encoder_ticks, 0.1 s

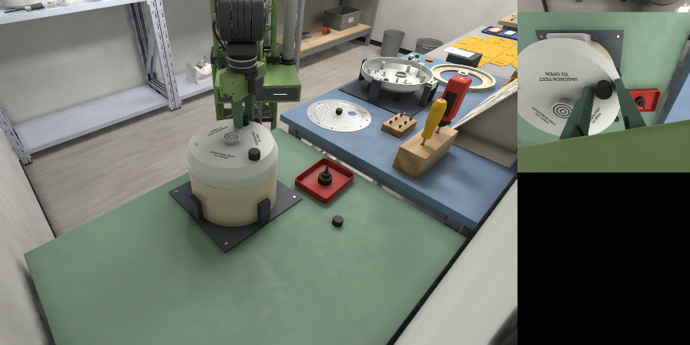R joints 1 23 120 0 37 126, 689 -15 177, -1 0 -100, -80 60 0, 36. Torso joints 568. Base. Camera 1347 -14 585, -75 4 -66, 5 100 0
2062,2314,3408,2043,2474,3482,36,568,0,0,2048

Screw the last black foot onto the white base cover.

2060,2310,3404,2043,2481,3479,36,568,0,0,2048
